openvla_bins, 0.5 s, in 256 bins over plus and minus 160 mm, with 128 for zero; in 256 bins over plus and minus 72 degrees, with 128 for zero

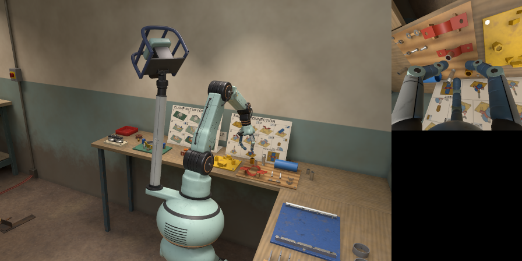R 342 108 1826, 18 96 21, -31 -15 94, 38, tips 0 -27 147, 23 14 146, -23 14 147. Base. Camera 1685, 3 -95 -32

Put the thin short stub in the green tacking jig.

230 136 109 152 177 142 70 128 128 128 128 128 128 128 128 128 128 128 128
